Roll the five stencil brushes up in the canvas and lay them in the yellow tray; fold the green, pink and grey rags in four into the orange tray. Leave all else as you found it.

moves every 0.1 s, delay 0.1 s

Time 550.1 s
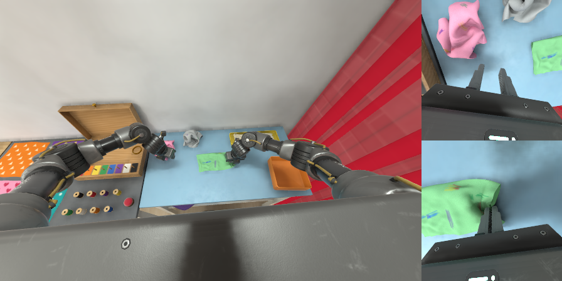C557 R535714344491599513599507515003e591620306 L444690341507597521596499472033e389606293 E495557

hold
hold
hold
R500499500500500501500
R499495500500500502500
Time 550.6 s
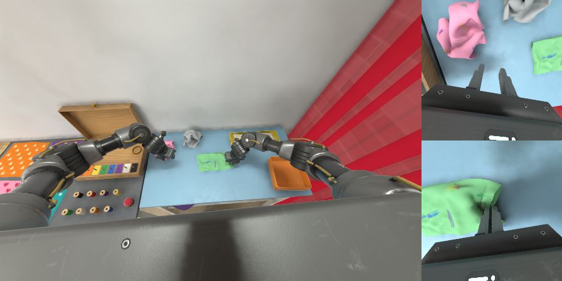C557 R535714344491599513599507515003e591620306 L444690341507597521596499472033e389606293 E495557

R498491500501499503500
R496487500502499504500
R495485499502499505500 L500500500500499500500
R492485499501499505500
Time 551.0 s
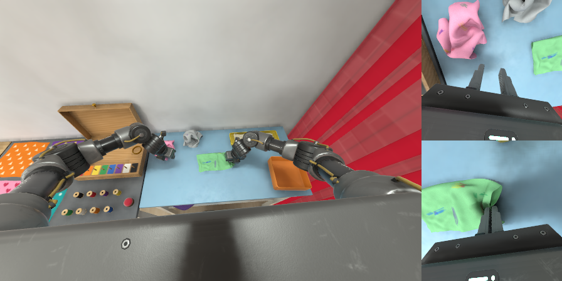C557 R534711343487598514598511516003e594619305 L444690340507597521596499472033e389606293 E495557

R489486499501499505500
R488486499502499504500
R487487498502499504500
R487488498502499504500
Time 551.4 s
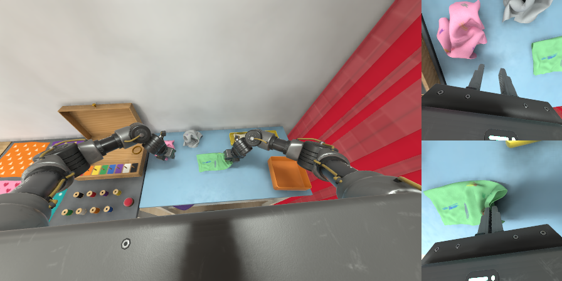C557 R530705343480597516597517518003e597619305 L444690341507597521596499473033e389606293 E495557

R487488499502499504500
R489489499502499504500
R490491499501499504500
R494494499
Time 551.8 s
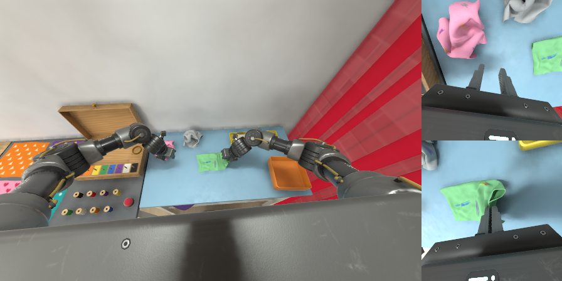C557 R525699343475595519596522520003e598619304 L444690341507597521596499473033e389606293 E495557

R496497500
R498499500
R499500500501500500500
hold
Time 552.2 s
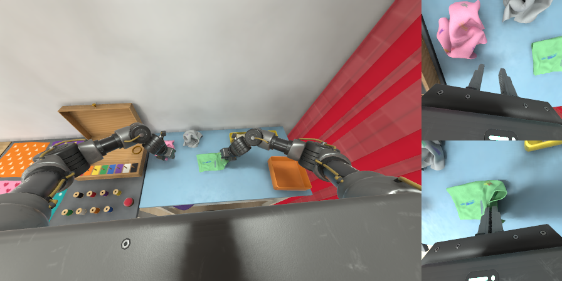C557 R523698342473594519595524520003e598619304 L444690341507597521596499473033e389606293 E495557

R501500499
hold
hold
hold
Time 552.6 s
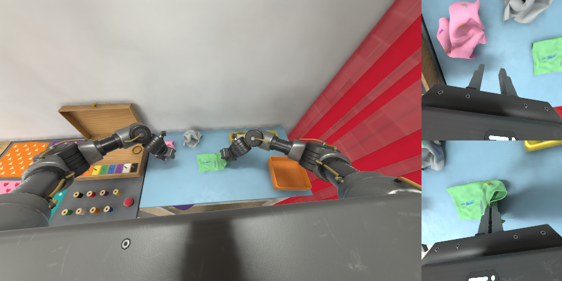C557 R523698342473594520595523520003e599619304 L444690341507597521596499473033e389606293 E495557

R499500500
R498499500
R496498500501500499500
R493496499
R489495498502500498500
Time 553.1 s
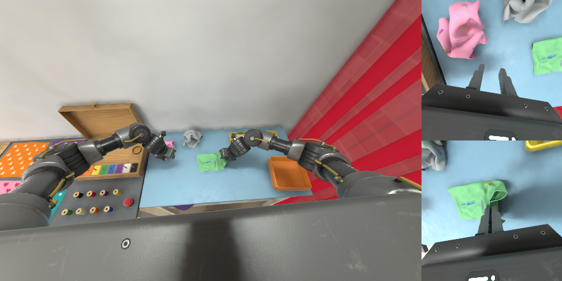C557 R522697342473594520595523520003e598619304 L444690341507597521596499473033e389606293 E495557

R487494498503501497500e487499507
R486493498503501496500
R485492499503500496500
R485494498504500496500
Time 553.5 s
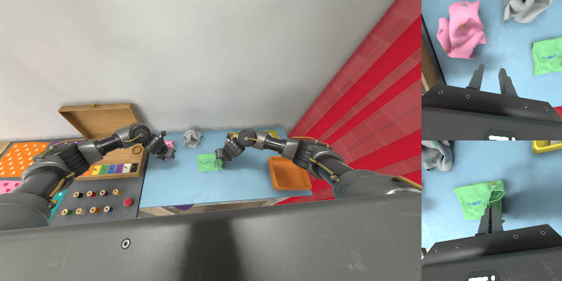C557 R516695342478594524596518520003e593619307 L444690341507597521596499473033e389606293 E495557

R484496498504501497500
R484499498504501497500
R484501498504501496500
R483502498504500496500
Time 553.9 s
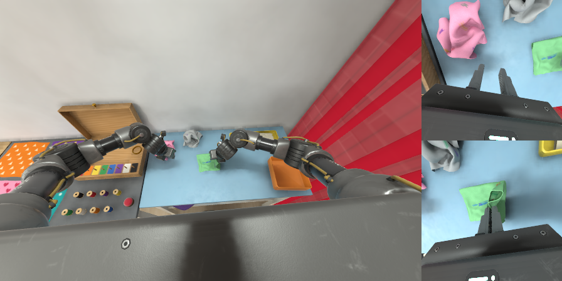C557 R509693341482594530597512520003e586620308 L444690341507597521596499473033e389606293 E495557

R484503498504500497500
R484505498504501497500
R484505497504501497500
R484506497504501497500
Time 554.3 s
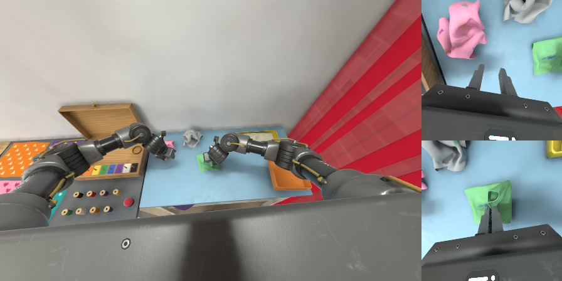C557 R502695340487593535598506520003e577622308 L444690341507597521596499473033e389606293 E495557

R486507498503501497500
R486509498503501497500e481500501
R487510498503501497500
R488511499503502497500
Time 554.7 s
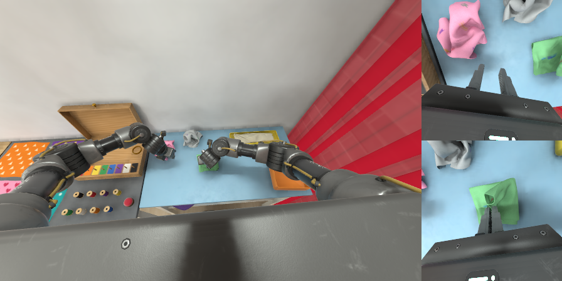C557 R496699339492591540598500519003e569623307 L444690341507597521596499473033e389606293 E495557

R488511498503502498500
R488512498502501498500
R490512498502501497500
R491513499502501497500
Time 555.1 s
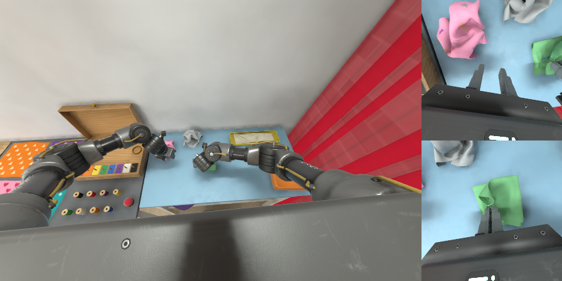C557 R491704339496590543599496516003e561624306 L444690341507597521596499473033e389606293 E495557

R492513499501501498500
R494511499
R496508499500501499500
R498505499
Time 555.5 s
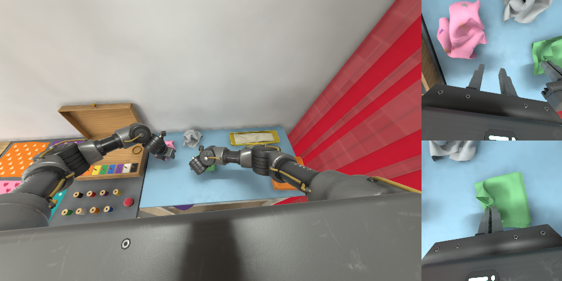C557 R488709338500590544599493515003e554624305 L444690341507597521596499473033e389606293 E495557

R499503499
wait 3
R500500500
R499500500500500500510
R497500500500500500508
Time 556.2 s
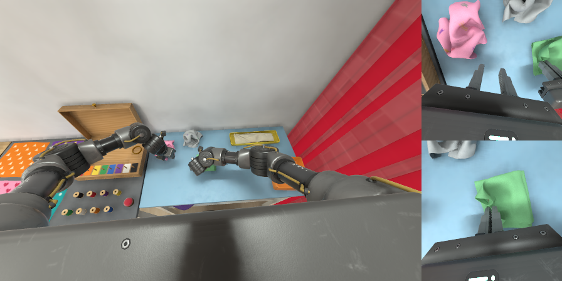C557 R488710338500590544599493514003e552624304 L444690341507597521596499473033e389606293 E495557

R495499500500499501520
R493499499500499502500
R492499499500499503516
R491499498499498503500
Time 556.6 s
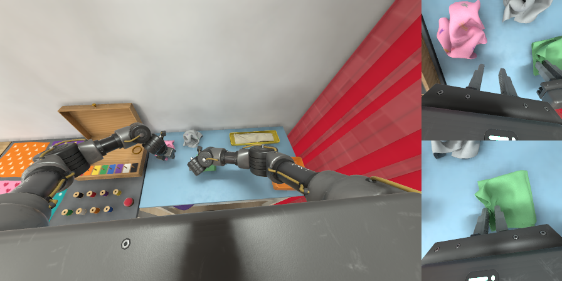C557 R486710338499590544599494515021e552624304 L444690341507597521596499473033e389606293 E495557

R490498498499498504500
R489497498499497506500e502496505
R489496498499497507503
R491494498499497506500
